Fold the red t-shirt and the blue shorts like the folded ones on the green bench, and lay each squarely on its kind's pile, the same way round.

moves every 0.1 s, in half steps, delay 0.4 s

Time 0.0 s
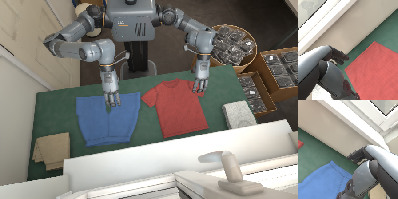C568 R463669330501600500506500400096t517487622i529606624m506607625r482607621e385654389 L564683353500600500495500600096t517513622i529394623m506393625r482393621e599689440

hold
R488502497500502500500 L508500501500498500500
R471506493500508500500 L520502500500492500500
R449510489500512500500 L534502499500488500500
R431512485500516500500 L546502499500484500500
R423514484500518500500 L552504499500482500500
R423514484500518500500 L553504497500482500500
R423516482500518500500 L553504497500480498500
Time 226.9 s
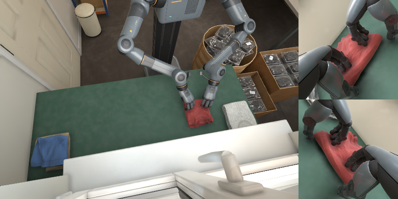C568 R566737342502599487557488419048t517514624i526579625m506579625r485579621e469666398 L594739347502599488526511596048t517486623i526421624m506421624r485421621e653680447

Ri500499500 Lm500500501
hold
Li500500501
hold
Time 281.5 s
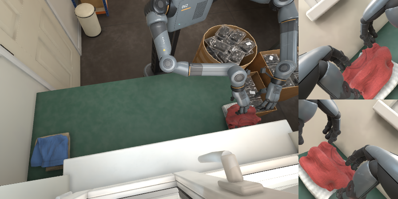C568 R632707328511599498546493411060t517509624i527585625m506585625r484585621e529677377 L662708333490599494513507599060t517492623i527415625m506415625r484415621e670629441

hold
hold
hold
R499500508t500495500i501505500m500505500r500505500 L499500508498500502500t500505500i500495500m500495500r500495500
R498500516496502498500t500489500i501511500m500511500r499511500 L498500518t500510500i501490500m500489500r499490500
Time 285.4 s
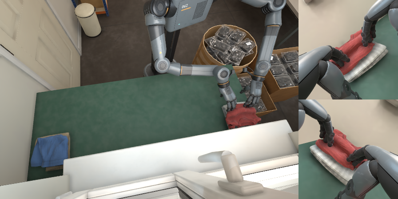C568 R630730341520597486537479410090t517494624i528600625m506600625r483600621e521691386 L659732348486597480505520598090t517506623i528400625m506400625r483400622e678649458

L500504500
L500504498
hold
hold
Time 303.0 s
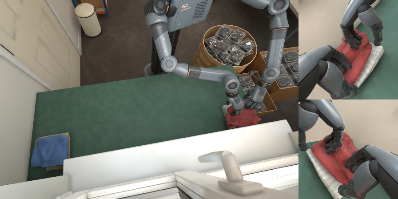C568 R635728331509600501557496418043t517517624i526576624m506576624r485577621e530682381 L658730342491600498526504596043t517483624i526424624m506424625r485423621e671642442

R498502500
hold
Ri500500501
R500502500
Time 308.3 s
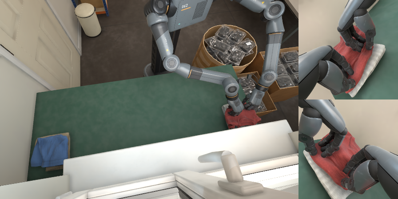C568 R637731329510599500557494418009t517533624i525559624m506558624r487554621e533682382 L657734339490599497526505596008t517467623i524443624m506442624r487447621e669646440

R499504508471502493500
R499504510477502494500
R497504512484502496500
R495504512492500499500
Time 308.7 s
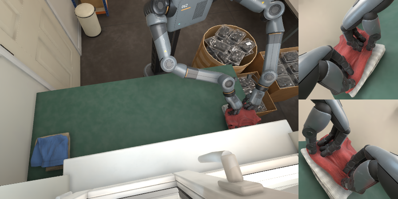C568 R637731329514596477554473420009t517533624i525559624m506558624r487554621e529688385 L657734339490599497526505596008t517467623i524443624m506442624r487447621e669646440

R493504511
R493502511i500499500
R493502511
R493502513
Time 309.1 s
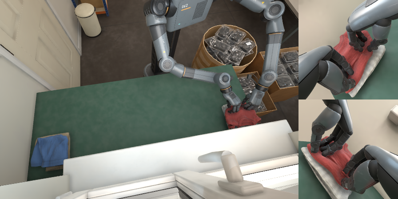C568 R636731331517591463552460425009t517534623i525559624m506559624r487554621e527691387 L657734339490599497526505596008t517467623i524443624m506442624r487447621e669646440

R493502513
R495500512
R497500508
hold
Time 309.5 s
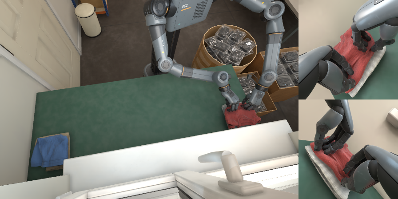C568 R634732334517591462552459425009t517534623i525560625m506559624r487554621e525692388 L657734339490599497526505596008t517467623i524443624m506442624r487447621e669646440

R500502502t500498500i500503500m500503500r499508500
Rt500496500i501506500m500505500r499509500
Ri501506500r499509500
Ri500505500
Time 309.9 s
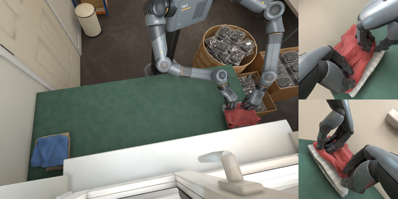C568 R633732336517591462552459425009t517534623i525559625m506559624r487554621e524693388 L657734339490599497526505596008t517467623i524443624m506442624r487447621e669646440

Ri500501500
Ri500499500 L500500500
hold
L500502500
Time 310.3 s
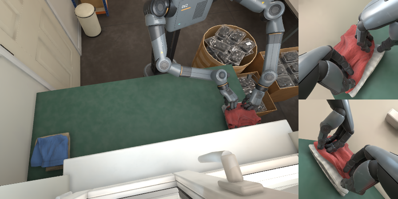C568 R633732336517591462552459425017t517531623i525565624m506563624r486563620e523693388 L657734339490599497526505596008t517467623i524443624m506442624r487447621e669646440

Ri500499500
hold
hold
R502500496
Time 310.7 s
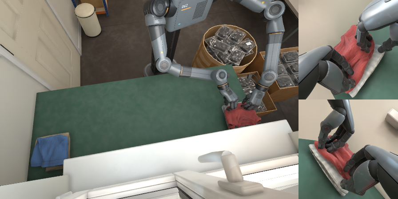C568 R633732336517591462552459425017t517530623i525564625m506564624r486564620e523693388 L658734339490599498526505596008t517467623i524443624m506442624r487447621e669646440

R503500490
R505500486
R507500487
R508500485
R506500484
R506502484
R508502485
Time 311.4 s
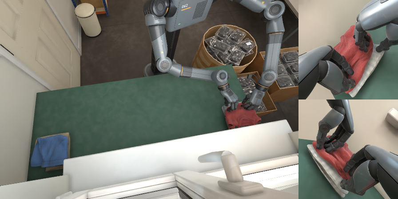C568 R634732334517591462552459425017t517530623i525564624m506564624r486564620e525692388 L658733339490599498526505596008t517467623i524443624m506442624r487447621e669646440

R506500484
R505500486
R505502488
R505502490
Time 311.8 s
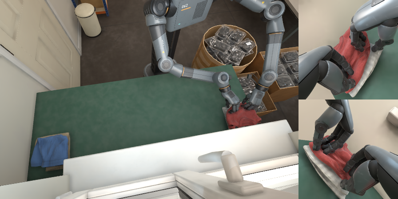C568 R636732331517591462552459425018t517530623i525564624m506564624r486564620e527691388 L658733339490599498526505596008t517467623i524443624m506442624r487447621e669646440

Rm500501500
R500502496m500501501
hold
Ri500501501m500501501
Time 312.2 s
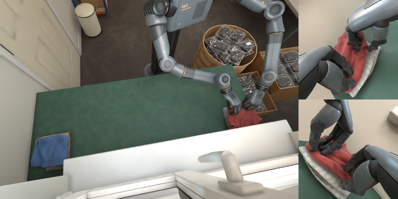C568 R637732329517591462552459425018t517529623i525564624m506564624r486564620e529690387 L658733339490599497526505596009t517467623i524443624m506442624r487447621e669646440

hold
Rt499500500m500501500
hold
hold
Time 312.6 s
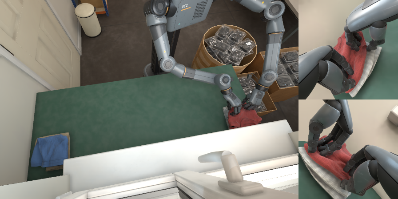C568 R637731328517591462552459425018t517529623i525564625m506564625r486564620e529690387 L658733339490599498526505596009t517467623i524443624m506442624r487447621e669646440

R500504500t500503500i500495499m500497500r500498500
Rt501505500i499493499m500495500r500496500
R498504502m500495500
R498504502t501505500i500495500m500495500r500496500
R498504502t500504500i500496500m500495500r500496500
R500502502t500505500i500495500m500495500r500496500
R500502502t500505500i500495500m500495500r500496500
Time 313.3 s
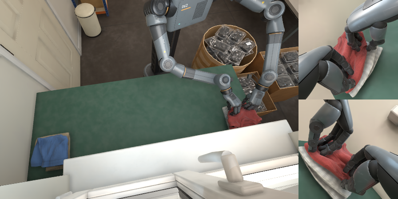C568 R637732328517591462552459425011t516532624i525559625m506560625r486562620e528690387 L658733339490599498526505596009t517467623i524443624m506442624r487447621e669646440

R500502502t500505500i499495500m500494500r500496500
Rt500506499i499494499m500494499r500496500
Rt500507499m500494499r500496500
R500502498t501510497i499494498m500496498r501494500
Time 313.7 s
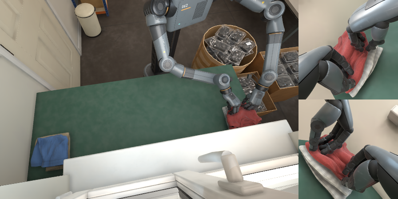C568 R636732329517591462552459425002t517536624i524554625m506555625r487557621e528691387 L658733339490599498526505596009t517467623i524443624m506442624r487447621e669646440

Rt503524491i499486495m500493496
Rt505537482i498478490m500488493
Rt506540479i498475488m500487493r500498500
hold
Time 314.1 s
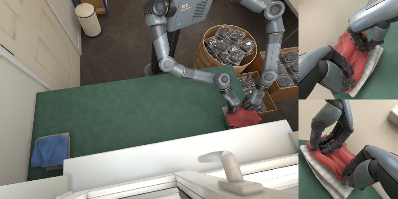C568 R636732329517591462552459425000t516537625i524552625m506551626r487552621e528691388 L657733339490599498526505596009t517467623i524443624m506442624r487447621e669646440

hold
hold
R500502502
R497504506
R495504508
